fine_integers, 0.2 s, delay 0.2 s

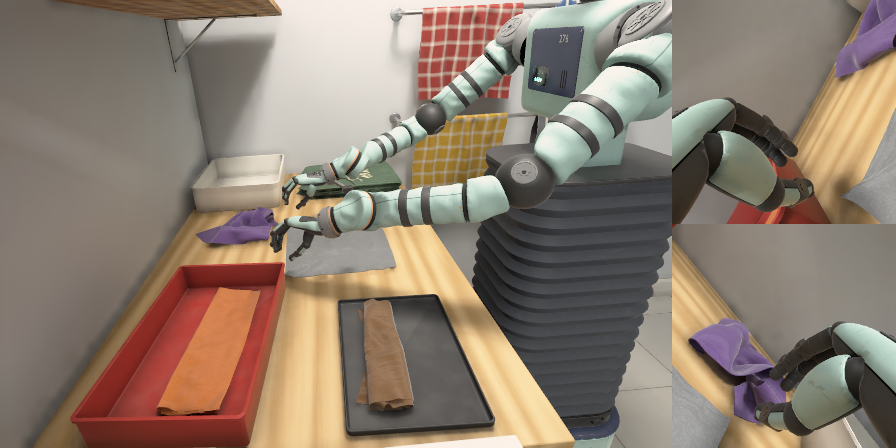R 687 -137 849, 53 -1 -85, 84 13 53, 22, tips 13 22 105, 18 57 106, 4 56 105. L 689 141 849, 53 0 -85, -79 38 -49, 23, tips 13 -22 105, 18 -57 105, 3 -57 105. Base. Camera 599 885 1258, -3 -90 -43, -100 5 -5
68657,-13738,84926,17629,20057,5035,2225,1260,2182,10461,1793,5690,10560,356,5645,10525,68914,14087,84930,-14758,22038,-4219,2274,1287,-2161,10464,1752,-5667,10530,343,-5723,10516,0,0,0

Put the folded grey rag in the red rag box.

67609,-14011,85204,18025,20207,4743,3146,1260,1682,10461,1793,6190,10560,356,6145,10525,67874,14314,85116,-15313,22069,-4012,3150,1287,-1661,10464,1752,-6167,10530,343,-6123,10516,7,1,0
